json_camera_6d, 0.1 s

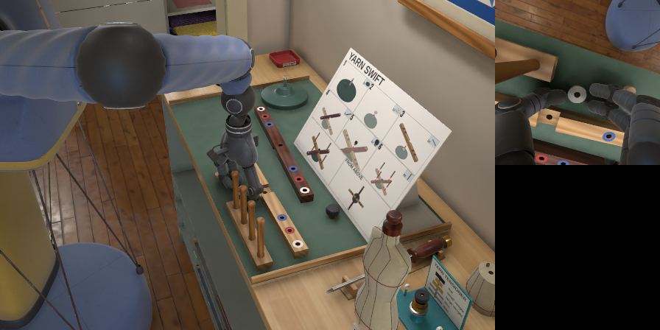R -18 65 1339, 1 80 60, -54 -50 68, 35, tips 0 -29 158, 15 28 160, -15 29 160. Camera 862, -2 -80 -60
{"arm": {"position": [-0.018, 0.065, 1.339], "rotation": [-0.839, 0.331, -0.431, -0.543, -0.496, 0.677], "gripper": 0.035, "thumb": [0.000, -0.029, 0.158], "index": [0.015, 0.028, 0.160], "middle": [-0.015, 0.029, 0.160]}}

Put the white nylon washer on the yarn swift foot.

{"arm": {"position": [-0.018, 0.065, 1.339], "rotation": [-0.839, 0.331, -0.431, -0.543, -0.496, 0.677], "gripper": 0.029, "thumb": [0.000, -0.027, 0.158], "index": [0.015, 0.023, 0.160], "middle": [-0.015, 0.024, 0.160]}}
